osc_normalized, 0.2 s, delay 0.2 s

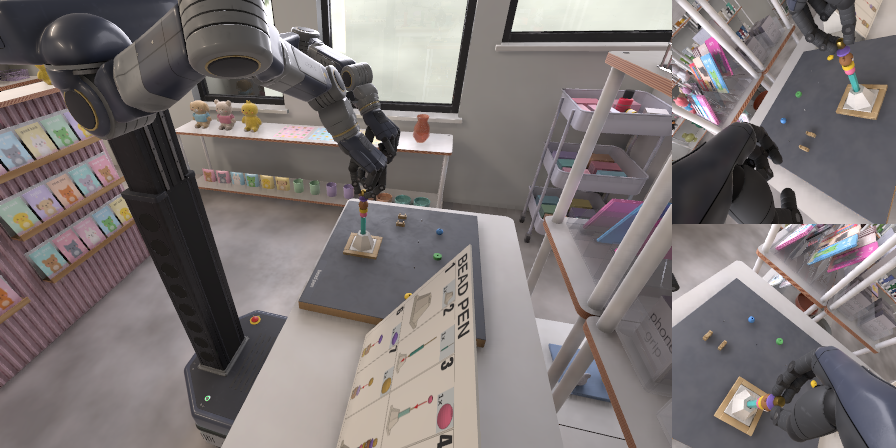R 450 20 192, -18 0 -98, 98 -1 -18, 9, tips 14 36 124, 24 59 125, 7 59 125, -10 41 59, -21 40 54. L 447 234 166, 0 0 -100, -82 57 0, 18, tips 17 -24 106, 17 -70 108, 6 -43 74, -10 -40 66, -22 -39 60. Base. Camera 602 -642 577, -26 78 -58, 96 29 -4

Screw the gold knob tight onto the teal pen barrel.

[0.001, 0.003, -0.002, 0.002, -0.007, -0.674, 1.00, 0.000, 0.000, 0.000, 0.000, 0.000, 0.000, 0.000, 0.000, 0.000, 0.000, 0.000, 0.000, 0.000, 0.000, 0.000, 0.000, 0.000, 0.000, 0.000, 0.000, 0.000, 0.63, 0.000, 0.000, 0.000, 0.000, 0.000, 0.000, 0.000, 0.000, 0.000, 0.000, 0.000, 0.000, 0.000, 0.000, 0.000, 0.000, 0.000, 0.000]
